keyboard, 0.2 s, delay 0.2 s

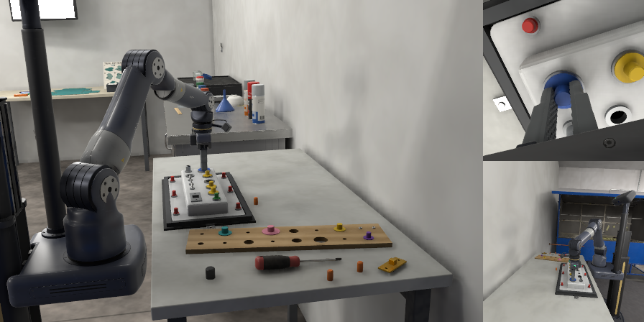R -142 461 1657, -1 100 -1, 16 0 -99, 16. Base. Camera 531, -1 26 97, 100 3 0

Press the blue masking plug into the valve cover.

> a1 f6 x16
